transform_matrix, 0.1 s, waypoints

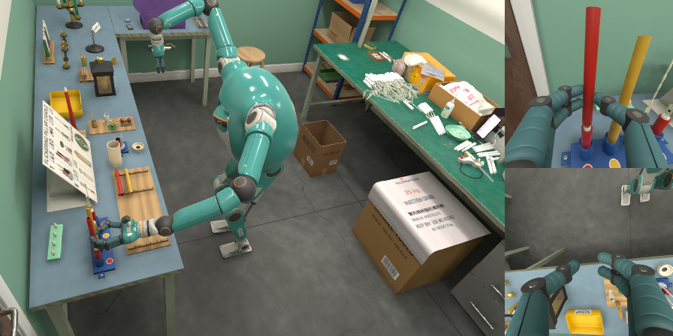R 359 -429 285, -8 -12 -99, 6 99 -12, 26, tips 0 -22 145, 12 21 146, -12 21 146. L 721 501 179, 98 -14 -14, -14 -99 0, 10, tips 0 13 145, 12 -14 146, -12 -14 146. Base. Camera 605 1335 1260, -33 -66 -67, -94 32 14
right matrix: -0.995 0.058 -0.082 0.359 0.068 0.991 -0.119 -0.429 0.074 -0.124 -0.990 0.285; gripper: 0.026; thumb: 0.000 -0.022 0.145; index: 0.012 0.021 0.146; middle: -0.012 0.021 0.146
left matrix: 0.135 -0.136 0.981 0.721 -0.015 -0.991 -0.136 0.501 0.991 0.003 -0.135 0.179; gripper: 0.010; thumb: 0.000 0.013 0.145; index: 0.012 -0.014 0.146; middle: -0.012 -0.014 0.146
base: 0.000 0.000 0.000

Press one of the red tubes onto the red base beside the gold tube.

right matrix: -0.995 0.055 -0.080 0.359 0.064 0.991 -0.117 -0.429 0.073 -0.122 -0.990 0.286
left matrix: 0.138 -0.136 0.981 0.720 -0.019 -0.991 -0.135 0.503 0.990 0.000 -0.139 0.165; gripper: 0.000; thumb: 0.000 -0.012 0.131; index: 0.012 0.007 0.137; middle: -0.012 0.007 0.137
